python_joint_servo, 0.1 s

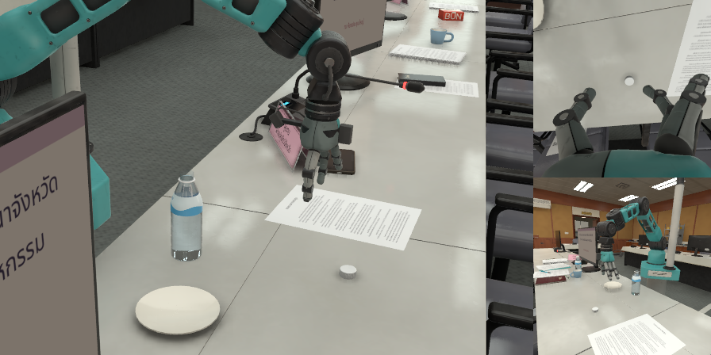R joints -60 50 76 0 55 -71, 313 506 176, -1 -1 -100, -66 75 -1, 63, tips 0 -44 122, 19 85 110, 0 34 123, -19 85 110. Camera 1225 -114 650, -80 46 -39, 48 88 5
arm.servo_j([-1.047, 0.866, 1.326, 0.002, 0.962, -1.241])
arm.gripper.move(0.063)
arm.move_thumb(0.000, -0.044, 0.122)
arm.move_index(0.019, 0.085, 0.110)
arm.move_middle(0.000, 0.034, 0.123)
arm.move_ring(-0.019, 0.085, 0.110)

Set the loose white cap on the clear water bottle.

arm.servo_j([-1.035, 1.013, 1.181, 0.010, 0.953, -1.478])
arm.gripper.move(0.052)
arm.move_thumb(0.000, -0.035, 0.122)
arm.move_index(0.019, 0.087, 0.108)
arm.move_middle(0.000, 0.031, 0.123)
arm.move_ring(-0.019, 0.087, 0.108)
